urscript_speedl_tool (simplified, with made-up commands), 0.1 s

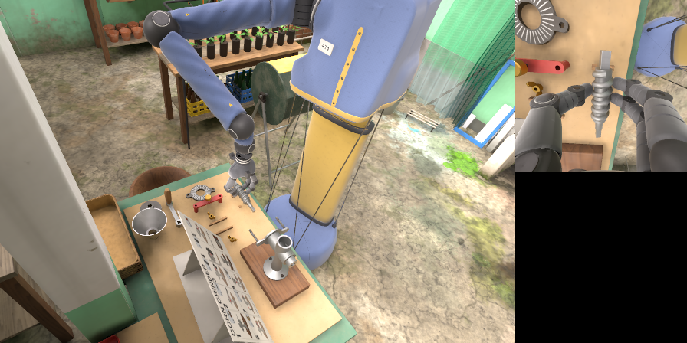R 23 1030 876, -1 100 0, 84 1 54, 30, tips 0 -25 176, 15 27 177, -15 27 178. Base. Camera 1964, 7 72 69, 100 -9 0

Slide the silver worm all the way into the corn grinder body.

speedl(in_tool([-0.148, -0.046, -0.123, 0.07, -0.35, 0.00]), a=5)
rq_move(230)
set_thumb([0.000, 0.000, 0.000])
set_index([0.000, 0.000, 0.000])
set_middle([0.000, 0.000, 0.000])
set_base([0.000, 0.000, 0.00])
